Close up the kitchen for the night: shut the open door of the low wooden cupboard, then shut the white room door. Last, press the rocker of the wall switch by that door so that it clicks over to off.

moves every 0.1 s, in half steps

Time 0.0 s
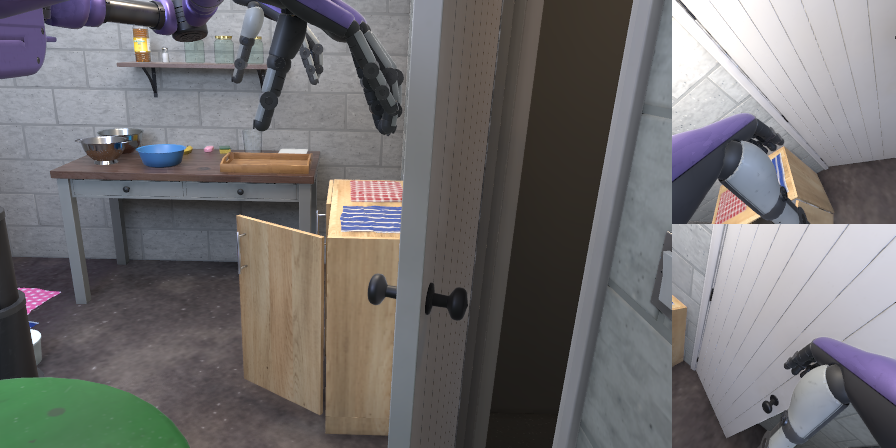C519 R496532472500600500600500507168t526482716i537682718m507683719r478684713l451681680e405491364 L462524613500600500400500493168t526518716i537318718m507317719r478316713l451319680e373486716

R496498499 L496498499
L491510505500498502500
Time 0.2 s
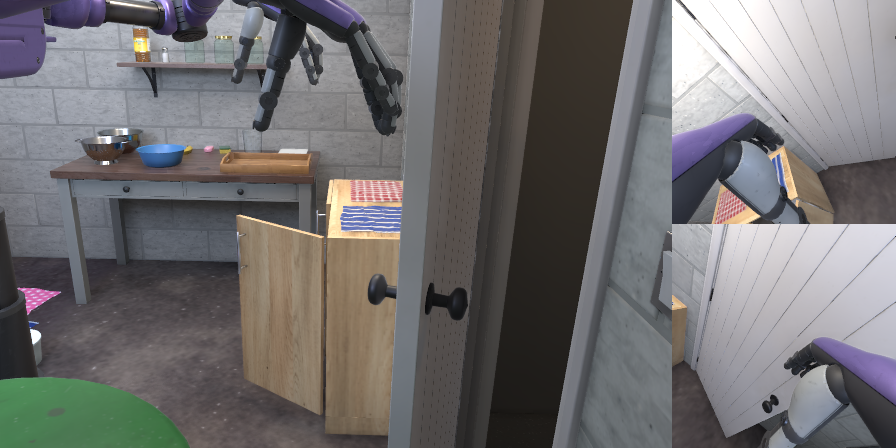C519 R496532472500600500600500507168t526482716i537682718m507683719r478684713l451681680e405491364 L461524613500600500400500493168t526518716i537318718m507317719r478316713l451319680e373486716

L484528512499494504500
L474554520499490508500
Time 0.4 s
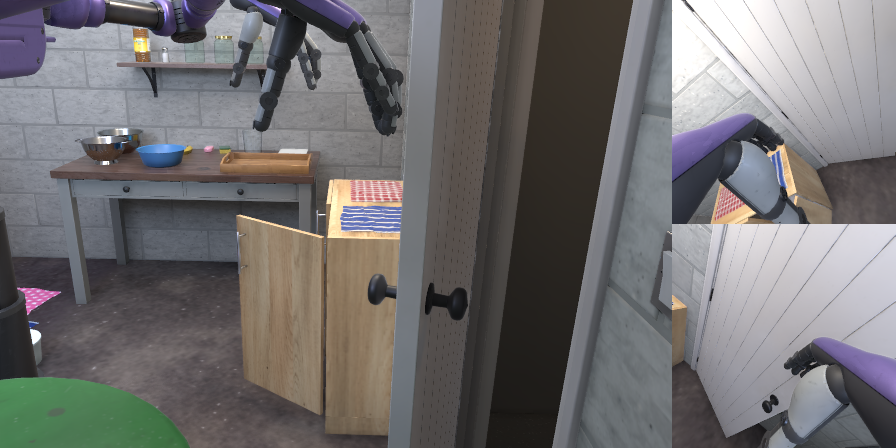C519 R496532472500600500600500507168t526482716i537682718m507683719r478684713l451681680e405491364 L459528615498600500400498490168t526518716i537318718m507317719r478316713l451319680e372487717

L467572529496486512500
L464586533496484514500
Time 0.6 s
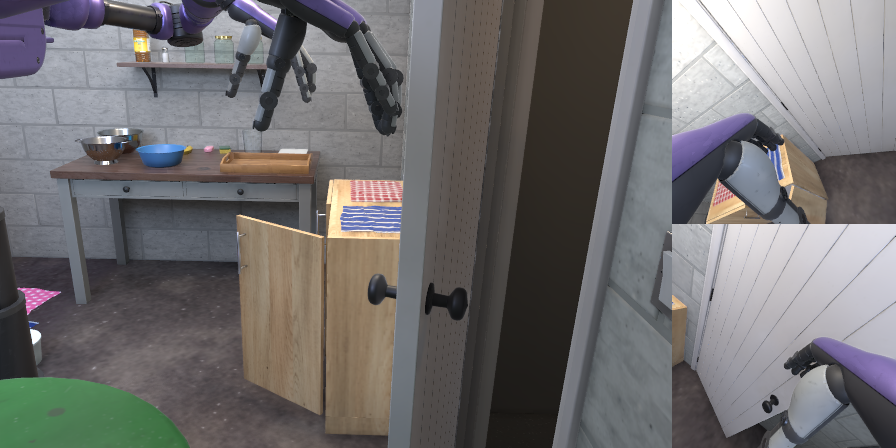C519 R496532472500600500600500507168t526482716i537682718m507683719r478684713l451681680e405491364 L456537618493600498401493484168t526518716i537318718m507317719r478316713l451319680e369490719

L462590536498482514500e478534511
L460592534498482514500
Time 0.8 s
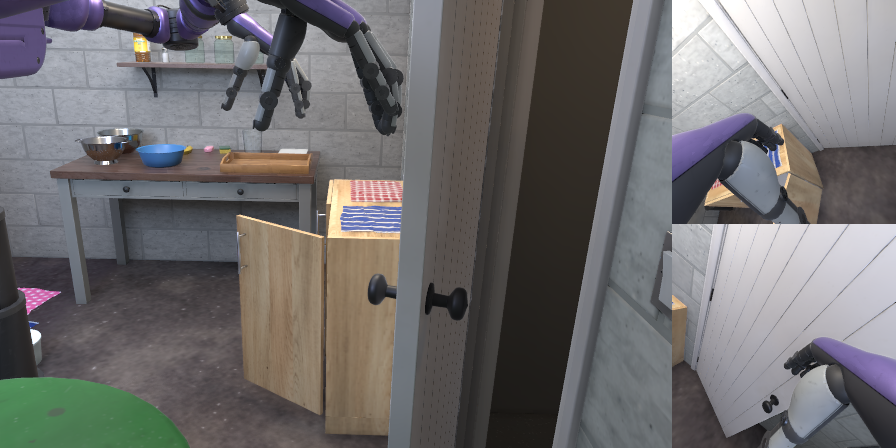C519 R496532472500600500600500507168t526482716i537682718m507683719r478684713l451681680e405491364 L451547622489599496403488478168t526518716i537318718m507317719r478316713l451319680e365494721

L462592536498482514500
L464592537498484514500
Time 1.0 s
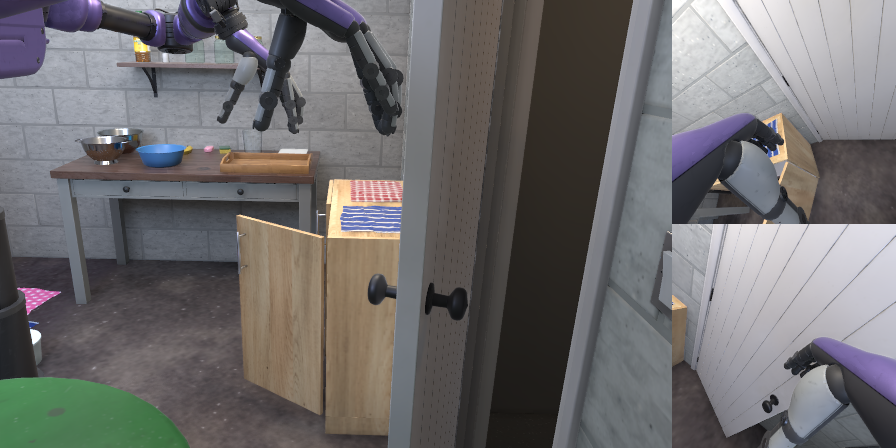C519 R496532472500600500600500507168t526482716i537682718m507683719r478684713l451681680e405491364 L447558626484598494406483472168t526518716i537318718m507317719r478316713l451319680e361497723

L464592537500484514500
L464594535500484514500e485528504
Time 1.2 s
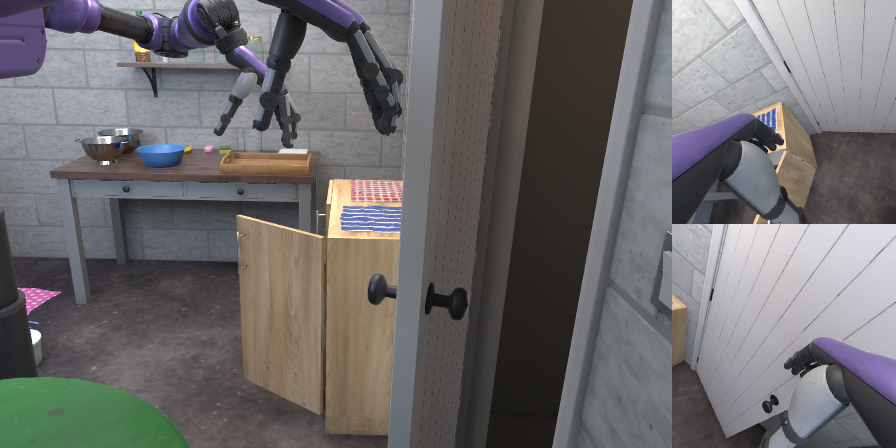C519 R496532472500600500600500507168t526482716i537682718m507683719r478684713l451681680e405491364 L443568629479597492409477466168t526518716i537318718m507317719r478316713l451319680e357500725

L464594535498486512500
L466594535498486510500
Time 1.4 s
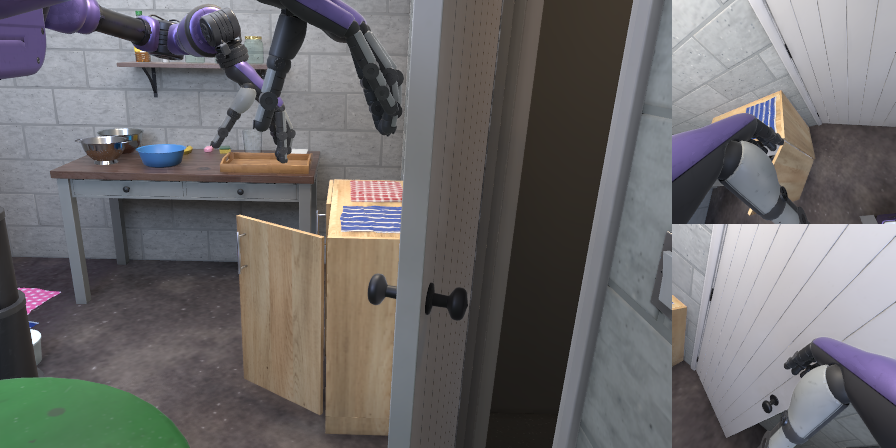C519 R496532472500600500600500507168t526482716i537682718m507683719r478684713l451681680e405491364 L439579633474596489412472462168t526518716i537318718m507317719r478316713l451319680e353502727

L468594537500486510500
L468596535498486510500
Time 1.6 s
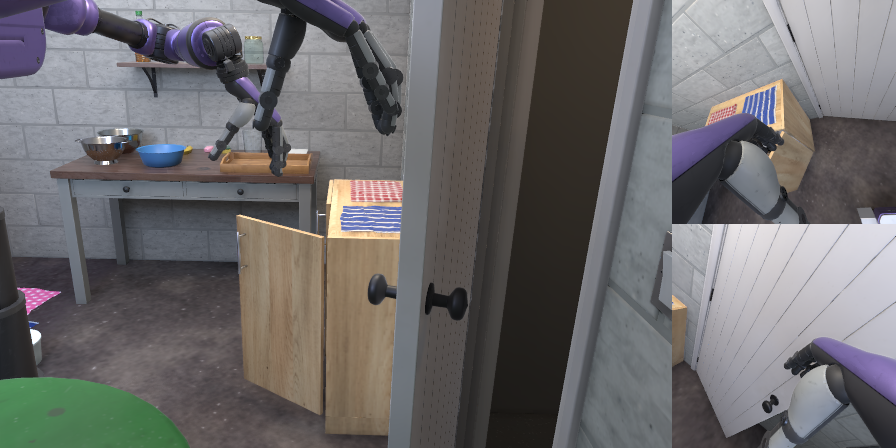C519 R496532472500600500600500507168t526482716i537682718m507683719r478684713l451681680e405491364 L436589637471595487415468458168t526518716i537318718m507317719r478316713l451319680e349505728

L468596535499486508500
L470596536501488508500e490528496
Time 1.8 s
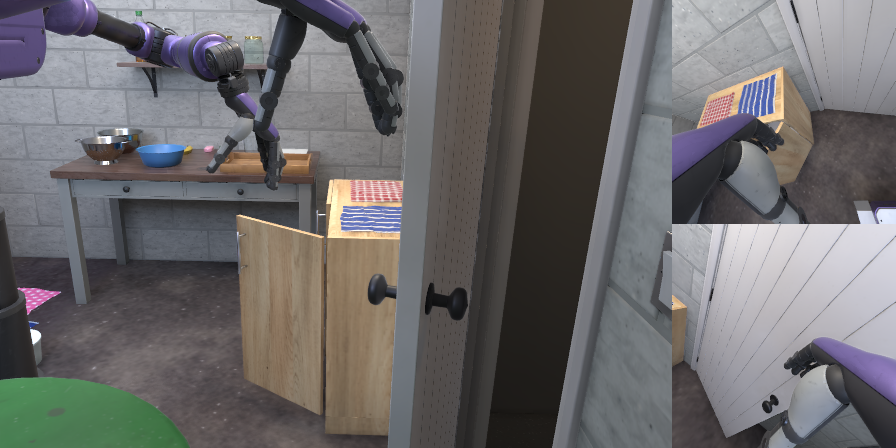C519 R496532472500600500600500507168t526482716i537682718m507683719r478684713l451681680e405491364 L432600641467593485419464454168t526518716i537318718m507317719r478316713l451319680e345508729

L470594534501488506500e495526495
L472596534501488506500e495532493
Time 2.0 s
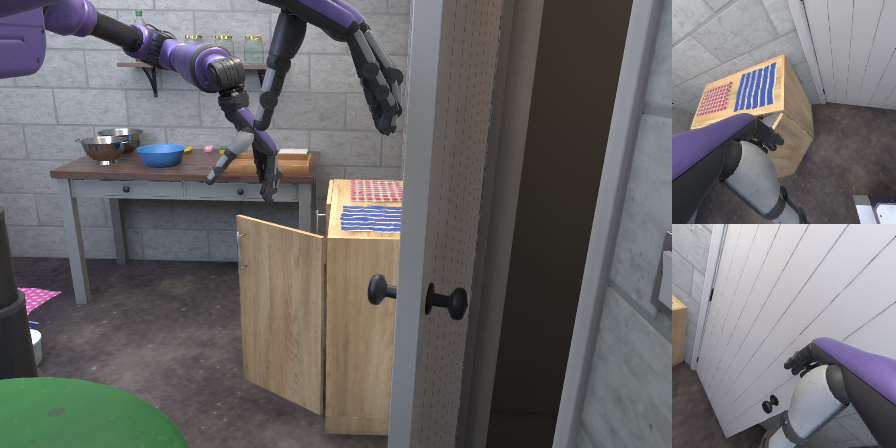C519 R496532472500600500600500507168t526482716i537682718m507683719r478684713l451681680e405491364 L429611644465592483422461451168t526518716i537318718m507317719r478316713l451319680e343510729

L473598532499490504500e495534491
L475598532499490504500e498534489
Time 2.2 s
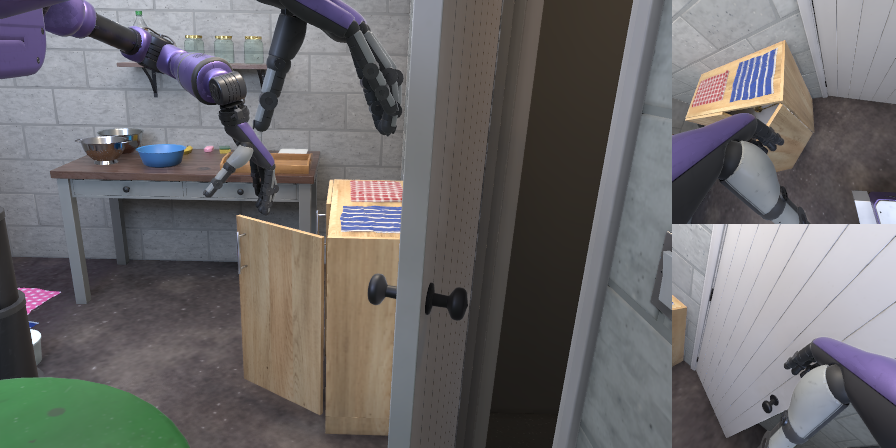C519 R496532472500600500600500507168t526482716i537682718m507683719r478684713l451681680e405491364 L426622648462591481425458449168t526518716i537318718m507317719r478316713l451319680e340513729

L477598533502490502500e502536486
L477598531502490502500e504538485
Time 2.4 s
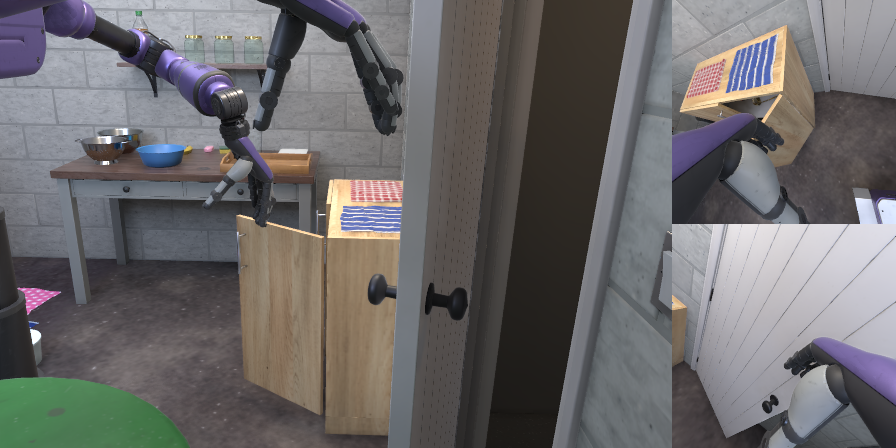C519 R496532472500600500600500507168t526482716i537682718m507683719r478684713l451681680e405491364 L424633651460589479428456446168t526518716i537318718m507317719r478316713l451319680e339515729

L479598527502492502500e507542483
L484600526502494500500e509544479
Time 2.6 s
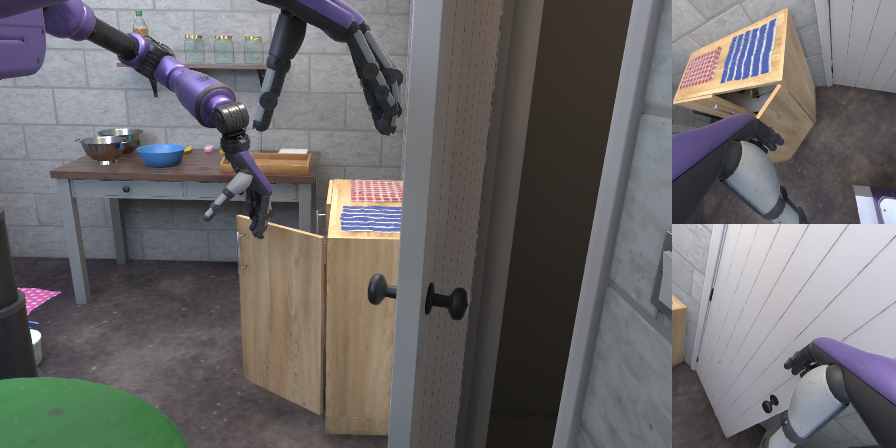C519 R496532472500600500600500507168t526482716i537682718m507683719r478684713l451681680e405491364 L422644654459588478431454445168t526518716i537318718m507317719r478316713l451319680e338519728

L486602524502494498500e512546476
L486600522502494498500e514546474
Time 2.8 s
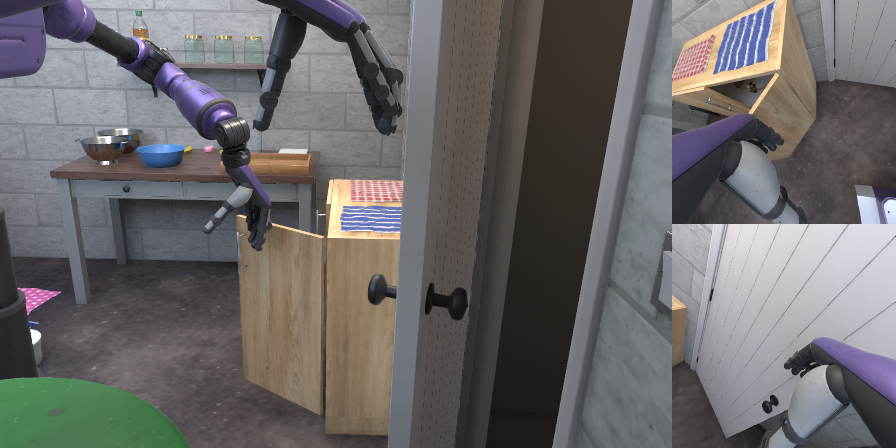C519 R496532472500600500600500507168t526482716i537682718m507683719r478684713l451681680e405491364 L420655657458588477433452443168t526518716i537318718m507317719r478316713l451319680e338522727

L489596518e515548472
L496584514e517546472
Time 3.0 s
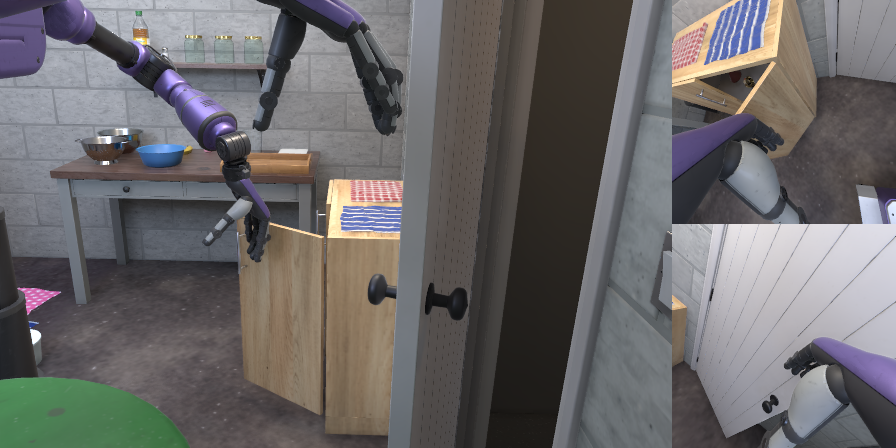C519 R496532472500600500600500507168t526482716i537682718m507683719r478684713l451681680e405491364 L419666659457587476434451443168t526518716i537318718m507317719r478316713l451319680e338526725

L498566510
L501538504
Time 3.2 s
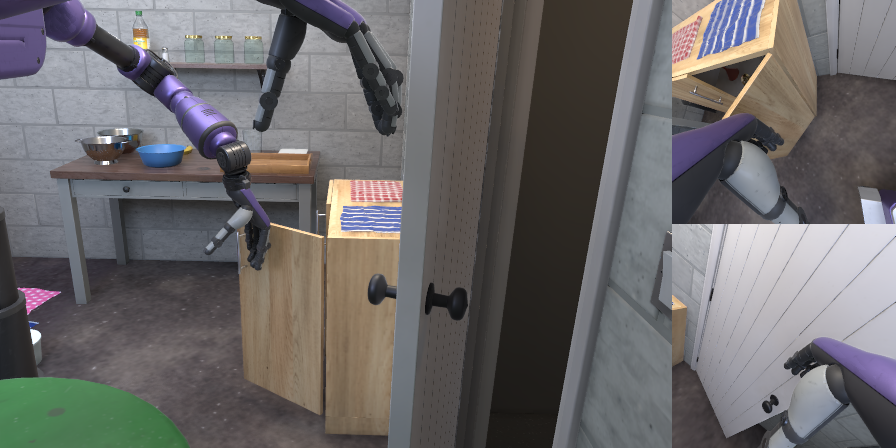C519 R496532472500600500600500507168t526482716i537682718m507683719r478684713l451681680e405491364 L419673660457587476433452443168t526518716i537318718m507317719r478316713l451319680e339530723

L500514500
hold
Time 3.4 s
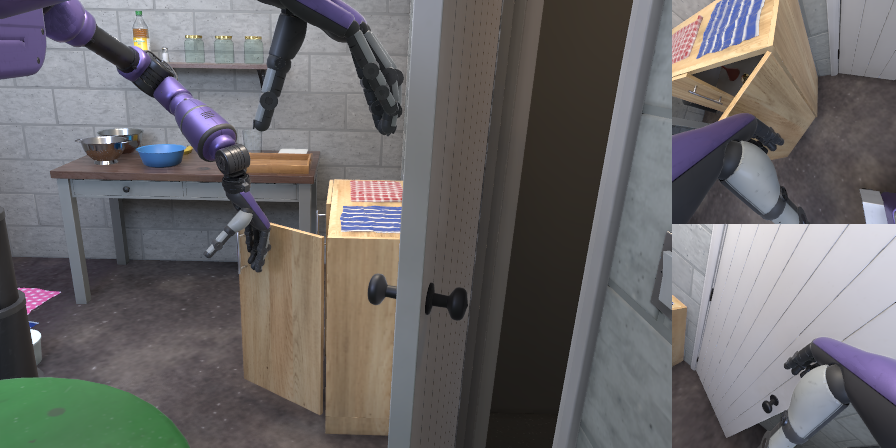C519 R496532472500600500600500507168t526482716i537682718m507683719r478684713l451681680e405491364 L419674660459588477433453443168t526518716i537318718m507317719r478316713l451319680e339531722

hold
hold
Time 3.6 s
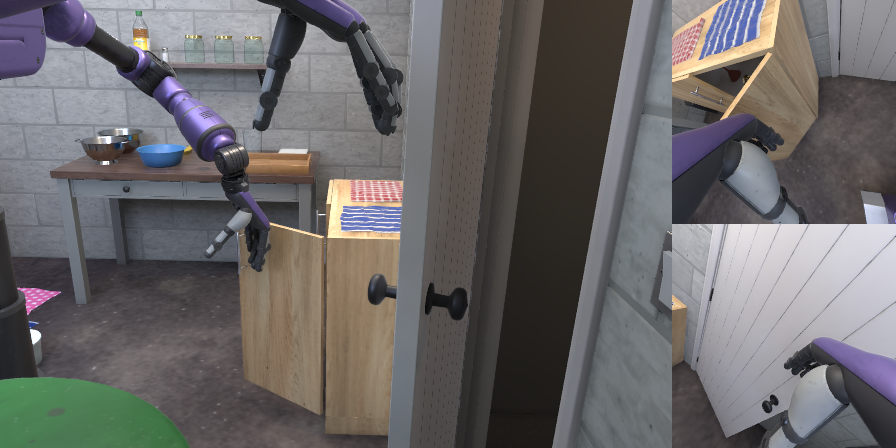C519 R496532472500600500600500507168t526482716i537682718m507683719r478684713l451681680e405491364 L420674660459589477432454442168t526518716i537318718m507317719r478316713l451319680e338531723

hold
hold
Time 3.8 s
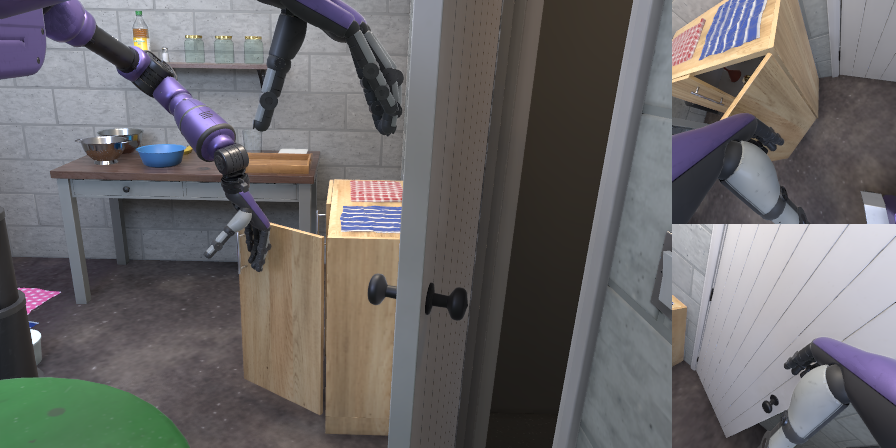C519 R496532472500600500600500507168t526482716i537682718m507683719r478684713l451681680e405491364 L420674660459589477432454442168t526518716i537318718m507317719r478316713l451319680e338531723

L498496500
hold
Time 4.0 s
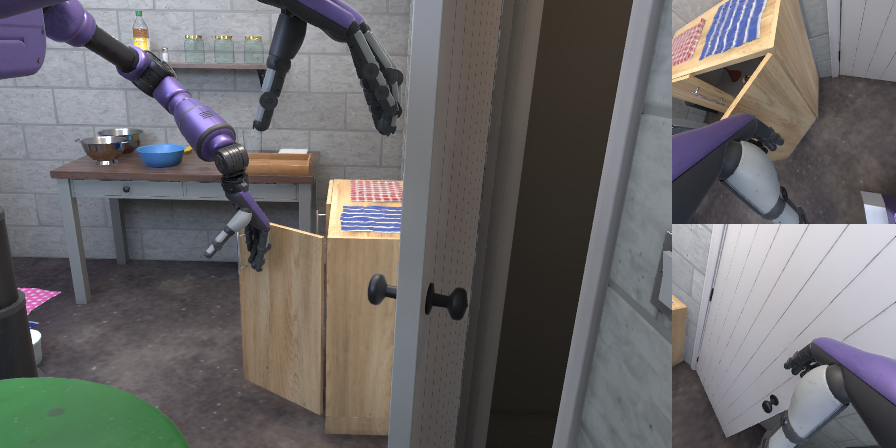C519 R496532472500600500600500507168t526482716i537682718m507683719r478684713l451681680e405491364 L420674660460589477432454442168t526518716i537318718m507317719r478316713l451319680e338531723

hold
hold
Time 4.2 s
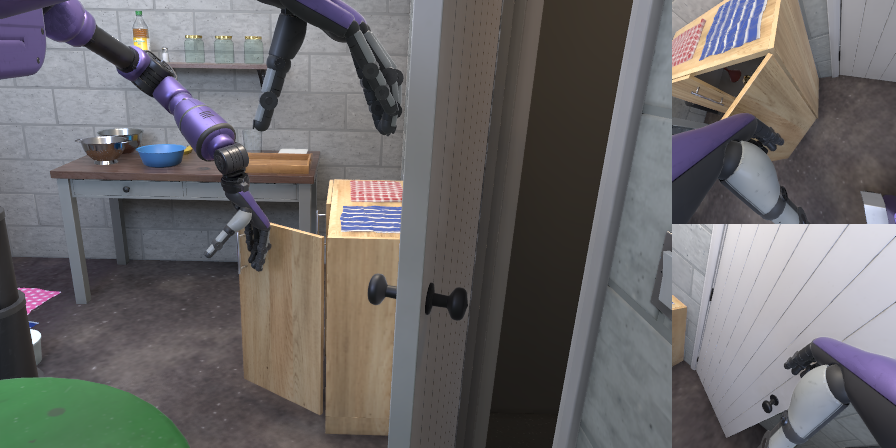C519 R496532472500600500600500507168t526482716i537682718m507683719r478684713l451681680e405491364 L420674660460589477432454442168t526518716i537318718m507317719r478316713l451319680e338531723

L497500520500506498500
L498502538501510494500
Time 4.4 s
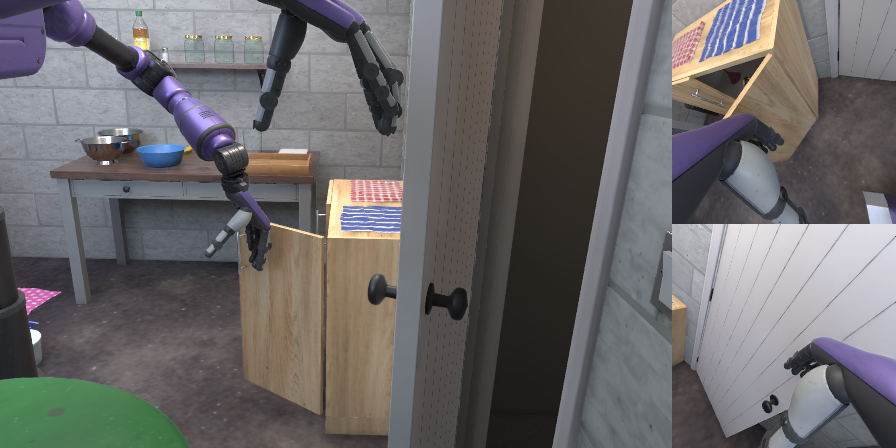C519 R496532472500600500600500507168t526482716i537682718m507683719r478684713l451681680e405491364 L420674662460589479430455444168t526519716i537318718m507317719r478316713l451319680e338530723

L498502550501510494500
L502502553501510494500
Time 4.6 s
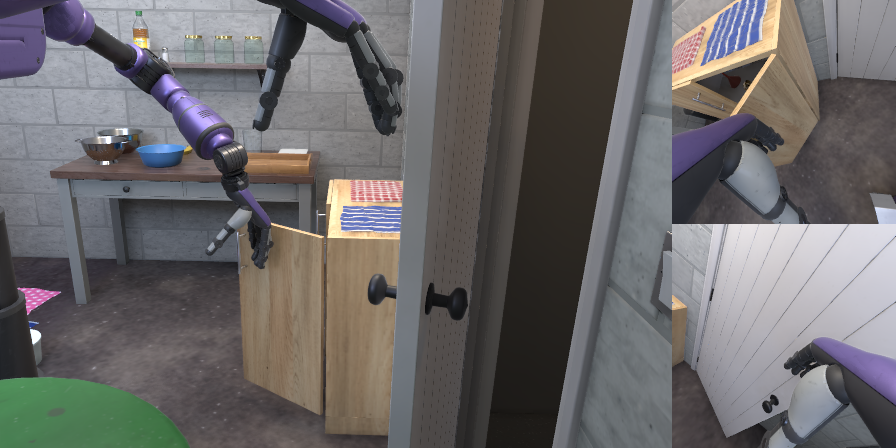C519 R496532472500600500600500507168t526482716i537682718m507683719r478684713l451681680e405491364 L420674668461590481427457447168t526519716i537318718m507317719r478316713l451319680e335529725

L506502554503510494500
L509502556503510494500
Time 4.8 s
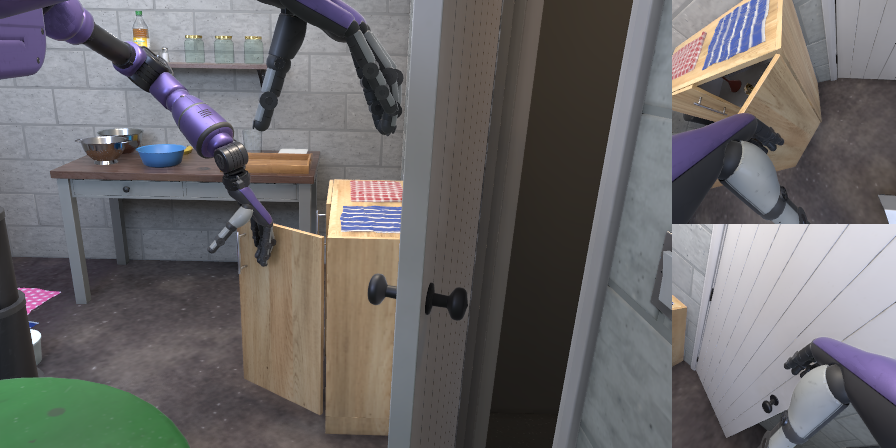C519 R496532472500600500600500507168t526482716i537682718m507683719r478684713l451681680e405491364 L421675674461591483424458450168t526519716i537318718m507317719r479317713l451319680e334527726

L517504561501512492500e510494500
L525504573501514492500
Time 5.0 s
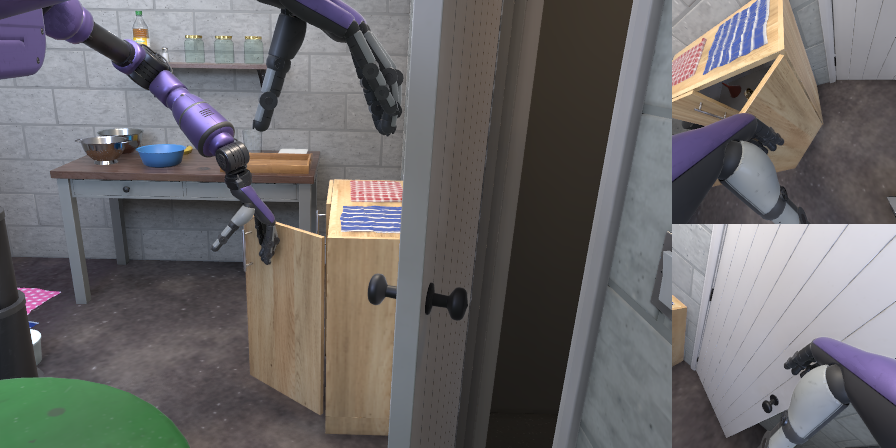C519 R496532472500600500600500507168t526482716i537682718m507683719r478684713l451681680e405491364 L423676681462592486420460455168t526519716i537318718m507317719r478316713l451319680e333525727

L532502578501514492500
L539502575502514490500
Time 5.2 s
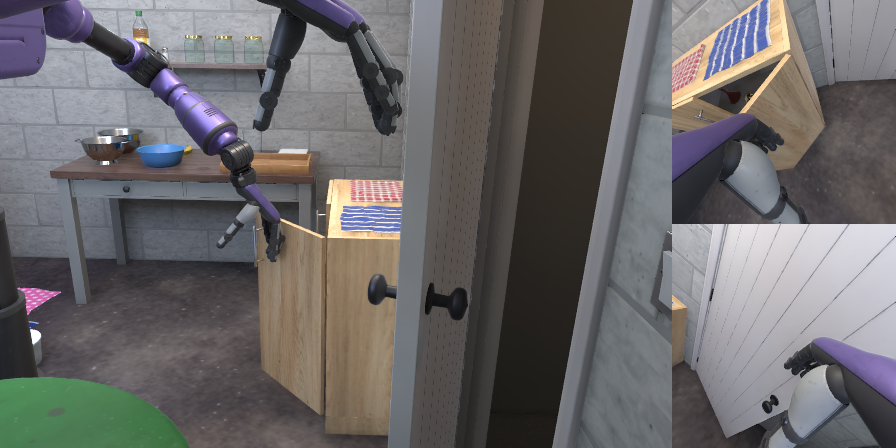C519 R496532472500600500600500507168t526482716i537682718m507683719r478684713l451681680e405491364 L427676689463592488417461460168t526519716i537318718m507317719r478316713l451319680e332523728

L543502572504514490500
L548502568504514490500
